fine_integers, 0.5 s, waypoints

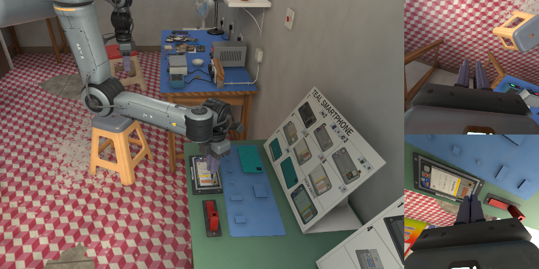R 209 -552 90, 0 0 -100, -31 -95 0, 7. L 455 70 191, -1 0 -100, 62 79 -1, 15. Base. Camera -405 -906 721, 68 44 -58, 56 -83 3
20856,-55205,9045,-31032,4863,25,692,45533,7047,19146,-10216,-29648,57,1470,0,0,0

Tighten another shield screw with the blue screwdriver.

20945,-55176,8672,-31026,4899,27,0,45519,7041,19138,-10217,-29647,58,1470,-2,-2,-2
